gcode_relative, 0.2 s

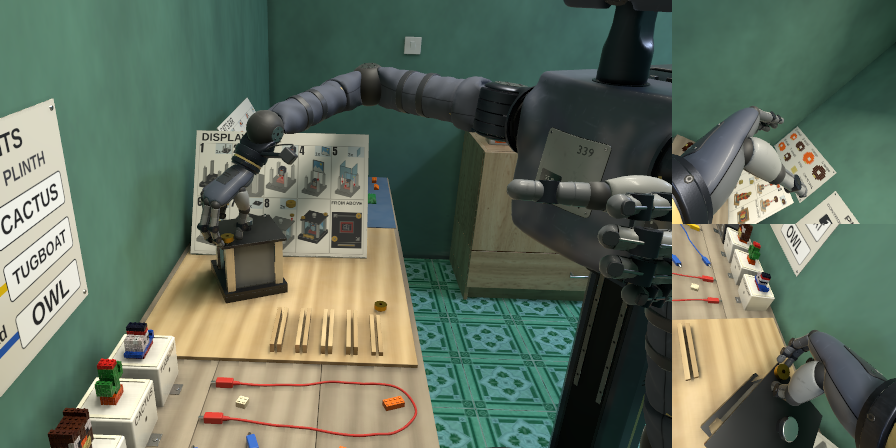R 588 -361 152, -1 -1 -100, 95 31 -1, 30, tips 15 24 124, 24 69 125, 6 70 125, -10 40 66, -22 40 58. L 516 364 481, 95 -28 14, -25 -95 -22, 96, tips 15 12 123, 21 -106 124, 4 -106 125, -13 -107 122, -28 -104 102. Base. Camera 792 610 608, -37 -84 -40, -92 40 3

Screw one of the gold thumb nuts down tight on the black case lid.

T1 G91 G1 X1.1 Y0.0 Z0.3 A0.0 B-0.4 C15.5 S30.6
T1 M100 (little) 0.0 -0.1 1.0
